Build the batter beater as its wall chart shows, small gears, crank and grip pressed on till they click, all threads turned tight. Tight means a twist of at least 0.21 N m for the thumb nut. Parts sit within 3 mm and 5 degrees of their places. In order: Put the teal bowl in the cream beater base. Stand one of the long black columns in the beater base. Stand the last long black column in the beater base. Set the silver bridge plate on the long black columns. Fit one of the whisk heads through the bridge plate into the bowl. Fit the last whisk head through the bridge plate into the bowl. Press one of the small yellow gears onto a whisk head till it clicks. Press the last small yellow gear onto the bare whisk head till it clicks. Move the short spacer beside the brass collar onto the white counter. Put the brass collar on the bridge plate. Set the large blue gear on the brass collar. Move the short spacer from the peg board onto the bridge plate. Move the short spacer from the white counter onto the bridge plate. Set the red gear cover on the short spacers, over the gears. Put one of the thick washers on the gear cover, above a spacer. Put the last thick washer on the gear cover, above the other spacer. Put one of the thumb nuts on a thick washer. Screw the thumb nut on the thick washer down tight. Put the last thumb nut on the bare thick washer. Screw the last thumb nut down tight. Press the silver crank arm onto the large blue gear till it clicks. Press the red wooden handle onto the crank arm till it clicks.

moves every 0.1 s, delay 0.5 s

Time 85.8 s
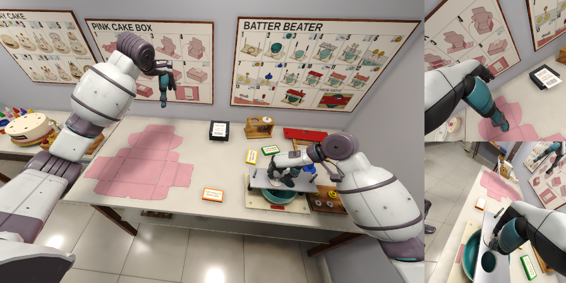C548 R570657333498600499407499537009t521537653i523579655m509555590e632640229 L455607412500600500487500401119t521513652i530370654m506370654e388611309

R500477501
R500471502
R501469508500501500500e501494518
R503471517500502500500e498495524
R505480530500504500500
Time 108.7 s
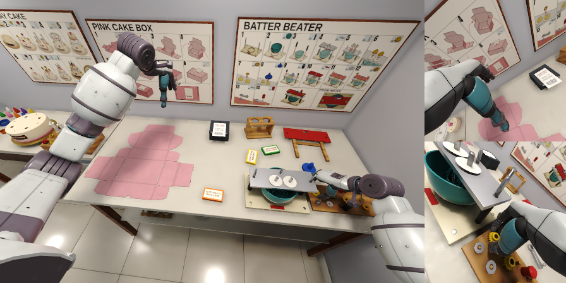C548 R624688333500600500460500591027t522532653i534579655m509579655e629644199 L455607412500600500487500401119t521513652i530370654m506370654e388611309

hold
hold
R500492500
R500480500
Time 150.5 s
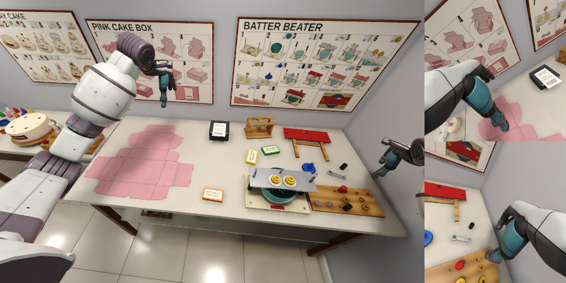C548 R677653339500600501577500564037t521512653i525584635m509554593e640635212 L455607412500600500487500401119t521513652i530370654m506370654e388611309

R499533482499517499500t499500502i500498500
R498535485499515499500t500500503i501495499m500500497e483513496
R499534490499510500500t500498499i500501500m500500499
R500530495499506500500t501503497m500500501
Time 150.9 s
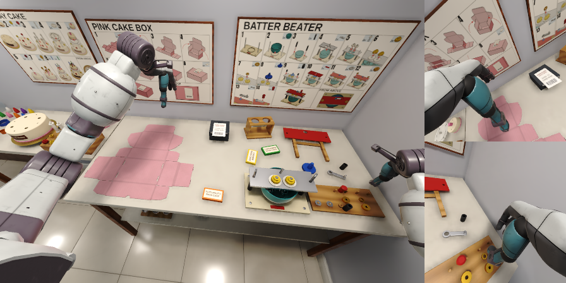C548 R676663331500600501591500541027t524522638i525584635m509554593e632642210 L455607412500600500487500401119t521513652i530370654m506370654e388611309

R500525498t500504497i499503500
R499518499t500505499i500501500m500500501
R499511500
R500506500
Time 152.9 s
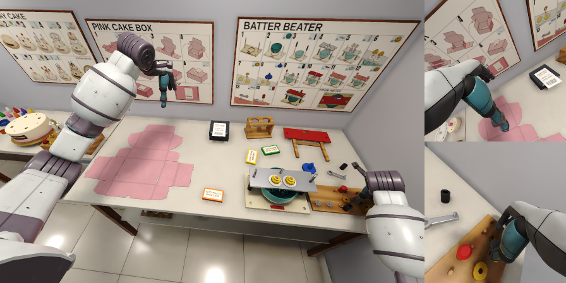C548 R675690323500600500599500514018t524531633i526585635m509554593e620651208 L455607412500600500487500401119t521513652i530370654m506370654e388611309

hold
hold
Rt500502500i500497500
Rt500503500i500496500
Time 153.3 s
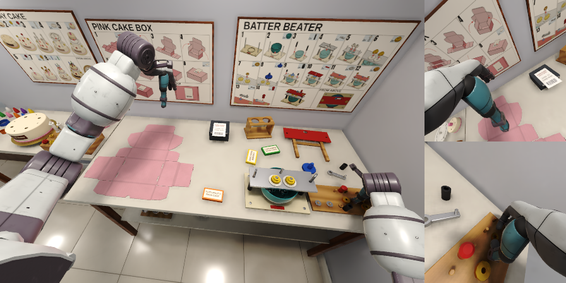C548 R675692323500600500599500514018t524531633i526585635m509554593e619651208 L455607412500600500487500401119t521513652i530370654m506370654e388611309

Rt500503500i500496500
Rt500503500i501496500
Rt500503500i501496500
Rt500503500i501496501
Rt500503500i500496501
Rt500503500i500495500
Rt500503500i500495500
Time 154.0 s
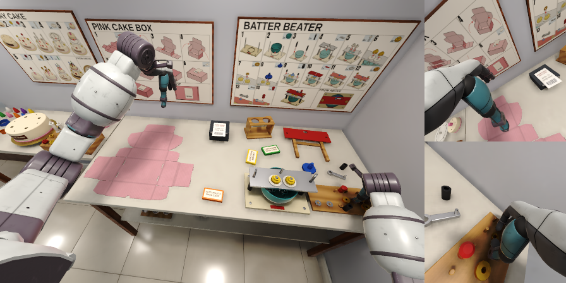C548 R675692323500600500599500514013t524534633i526581635m509554593e619651208 L455607412500600500487500401119t521513652i530370654m506370654e388611309

Rt500503500i501495500
Rt500500499i500499499
Rt500502498i500497498m500500497
Rt500503498m500499496
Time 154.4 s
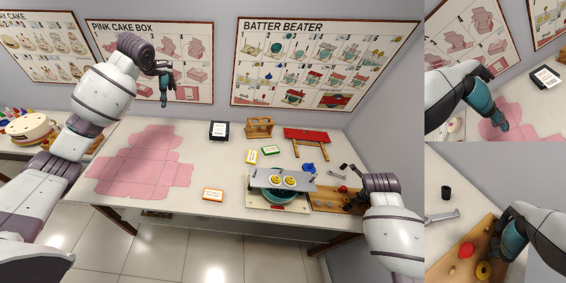C548 R675692323500600500599500514007t524538633i527576636m509554593e619651208 L455607412500600500487500401119t521513652i530370654m506370654e388611309

Rt501505498i501496498m500499496
Rm500500496
Rm500500496
Rm500500496
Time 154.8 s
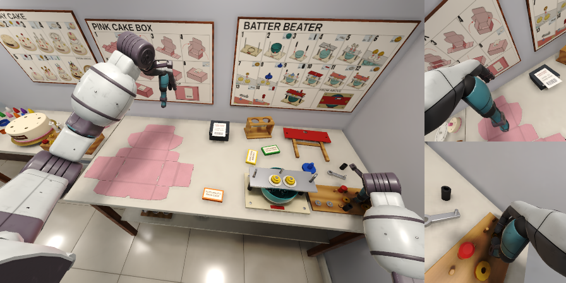C548 R675692323500600500599500514005t524538634i527573636m509554593e619651208 L455607412500600500487500401119t521513652i530370654m506370654e388611309

R500498500m500500496
R500494500
R500491500i500496499m500501497
R500490500
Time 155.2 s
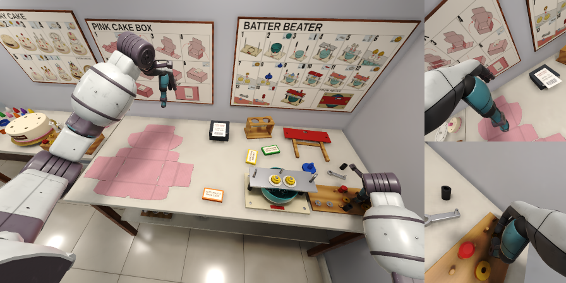C548 R675692323500600500599500514005t524538633i527573635m509554588e619651208 L455607412500600500487500401119t521513652i530370654m506370654e388611309

R500488500e506496500
R500482500
R497473501500498500500
R492466501500494500500
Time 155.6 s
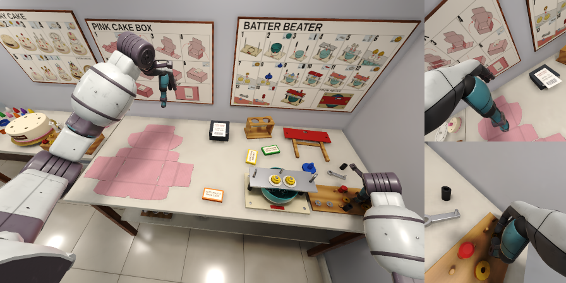C548 R675691323500600500599500514005t525538633i527573635m509554583e620651208 L455607412500600500487500401119t521513652i530370654m506370654e388611309

R486466503500489500500
R480474504500484501500
R476482505500482501500e512490488
R475485505500481500500
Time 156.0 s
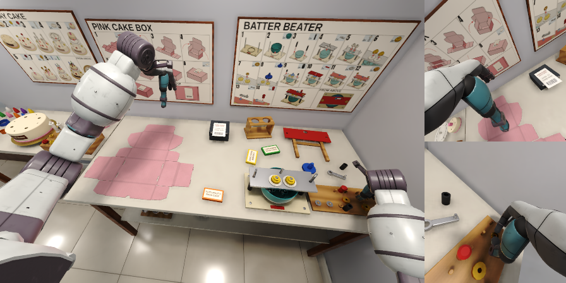C548 R675684323500600500599500515005t525539633i527573636m509555581e622649208 L455607412500600500487500401119t521513652i530370654m506370654e388611309

R475486505500481501500
R475486506500480501500
R475486506500480501500
R475487505500481501500
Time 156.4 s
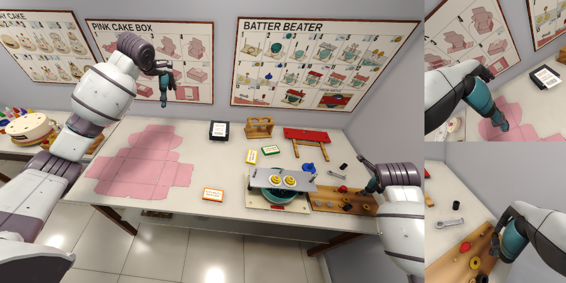C548 R668672324500600500595500532005t525539633i527573636m509555581e627646204 L455607412500600500487500401119t521513652i530370654m506370654e388611309

R476486505500481501500
R476486505500481501500
R476486506500480501500
R475487506500480501500
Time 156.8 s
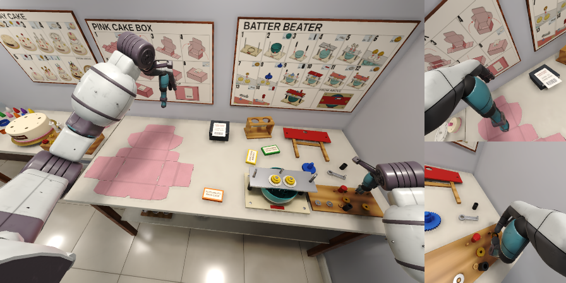C548 R658666327501600500582500557005t525539633i527573636m509555581e631642200 L455607412500600500487500401119t521513652i530370654m506370654e388611309

R475486506500481501500e515486498
R475486505500481501500
R475486505500481501500
R475486506500481501500t500504499i501495497
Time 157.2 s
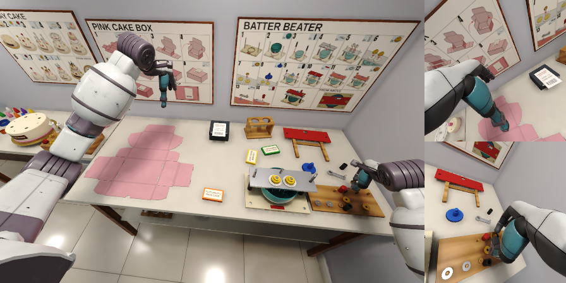C548 R647660329501600500563500578005t525539633i527573636m509555581e636637198 L455607412500600500487500401119t521513652i530370654m506370654e388611309

R475486506500480501500
R475486506500480501500
R476486506501481501500
R476485506500481501500
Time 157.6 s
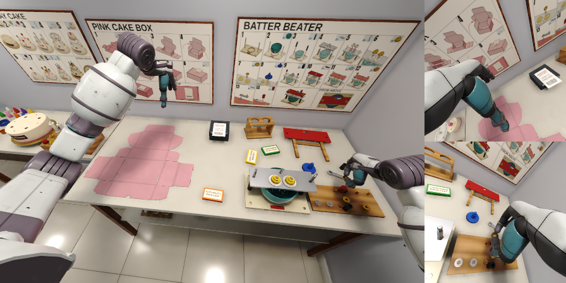C548 R637654331501600499539500592005t525539633i527573636m509555581e642631198 L455607412500600500487500401119t521513652i530370654m506370654e388611309

R475486506500481502500
R476485506500481501500
R475486505500481501500
R476485506500480501500
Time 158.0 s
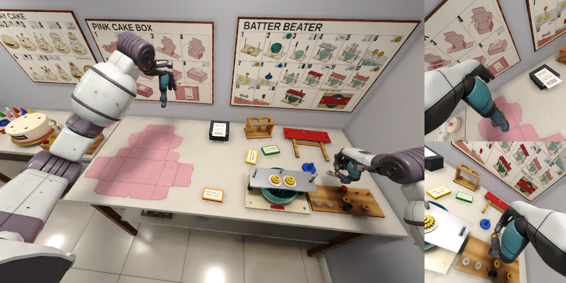C548 R626648333501600499511501599005t525538634i527572635m509555581e647626201 L455607412500600500487500401119t521513652i530370654m506370654e388611309

R475486506500480501500
R476486506500481501500
R475486506499481501500
R475486506499481501500e500499526
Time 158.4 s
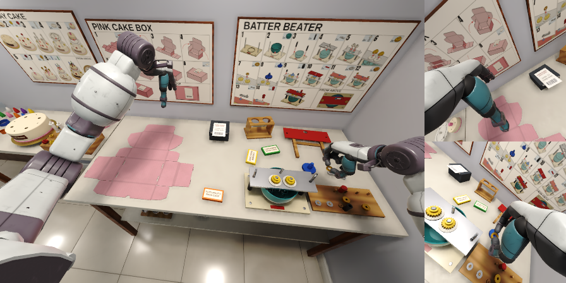C548 R616642335501600500484501599005t525538634i527572635m509555581e652620207 L455607412500600500487500401119t521513652i530370654m506370654e388611309

R475486506500481501500
R475486506500481502500
R476486506500481501500
R476487506499481501500
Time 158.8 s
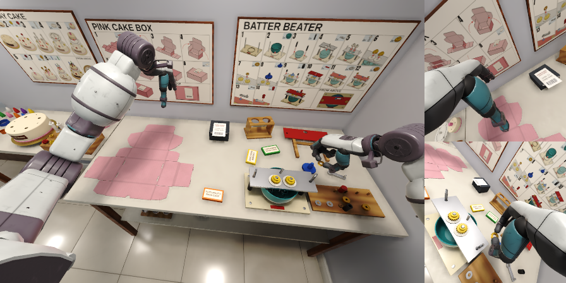C548 R605636338501600500457501590005t525538634i527572635m509555581e655616216 L455607412500600500487500401119t521513652i530370654m506370654e388611309

R475490506499481501500
R475493506500480500500
R476502505500481500500
R477512505499483501500
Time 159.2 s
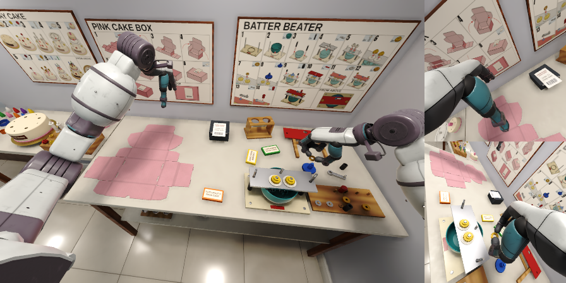C548 R595630340501600500433500574005t525538634i527572635m509555581e654616227 L455607412500600500487500401119t521513652i530370654m506370654e388611309

R482525504499487501500
R489534503500492500500
R496539501500496500500e491515492
R499537500e492515489
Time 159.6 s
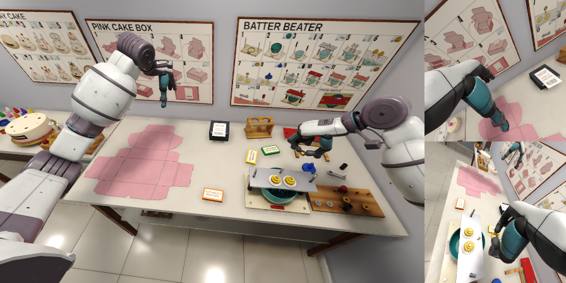C548 R584627342501600500415501552005t525538634i527572635m509555581e650617240 L455607412500600500487500401119t521513652i530370654m506370654e388611309

R500531499
R500524500
R500516500
R500511500
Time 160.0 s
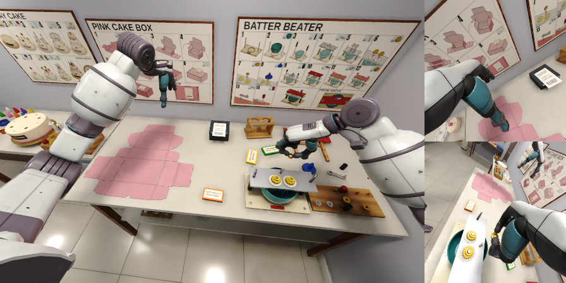C548 R578638344501600499407501537005t525538634i527572635m509555581e646622242 L455607412500600500487500401119t521513652i530370654m506370654e388611309

R500507500
hold
hold
hold
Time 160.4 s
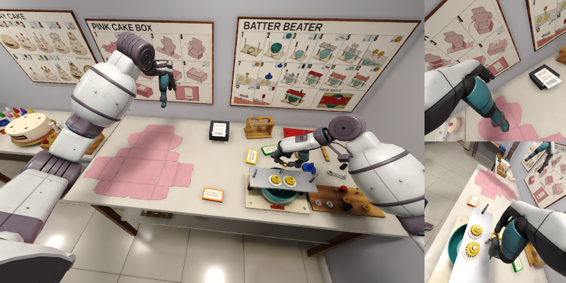C548 R578650344500600499407500537005t525538634i527572635m509555581e644626239 L455607412500600500487500401119t521513652i530370654m506370654e388611309

hold
hold
hold
hold
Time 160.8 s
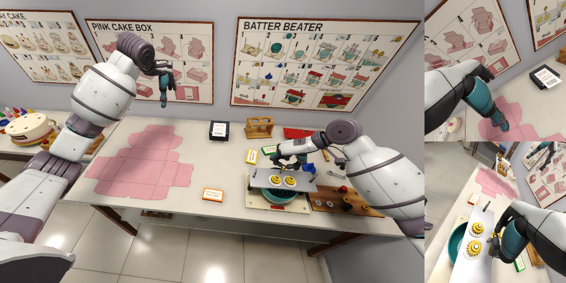C548 R578653344500600500407500537005t525538634i527572635m509555581e644626238 L455607412500600500487500401119t521513652i530370654m506370654e388611309

R500502500498500500500i501497499
R500504500496500500500
R500506500496500501500
R501508500497500501500
R501508500498500500500
R500506500
R500504500
hold
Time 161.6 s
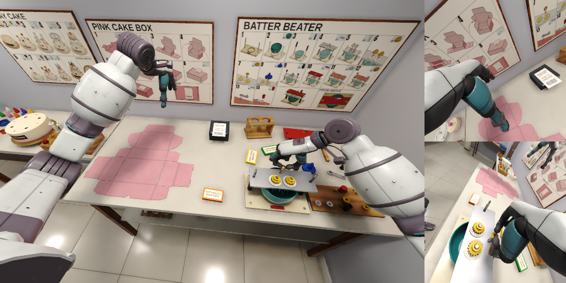C548 R578654343500600496407501537005t525538634i527573636m509555581e643627239 L455607412500600500487500401119t521513652i530370654m506370654e388611309

hold
hold
R500505499502500500500
R500510499504500500500
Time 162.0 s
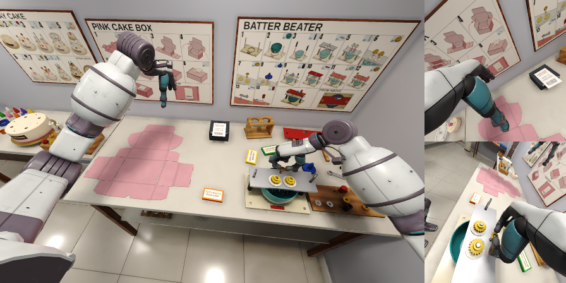C548 R578657343500600494407502537005t525538634i527573636m509555581e642627240 L455607412500600500487500401119t521513652i530370654m506370654e388611309

R500512499505500499500
R500510500504500499500
R500509500
R500507500t500503498
R500504500t500501500i500499500
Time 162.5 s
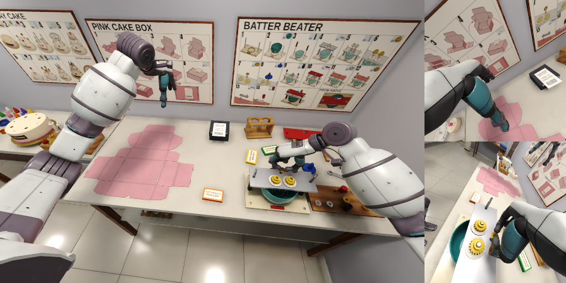C548 R578659343500600496407501537005t525538634i527573636m509555581e642628237 L455607412500600500487500401119t521513652i530370654m506370654e388611309

Rt500499500i500501500
hold
Rt500498500i500502500
Rt500497500i499506500m500499505
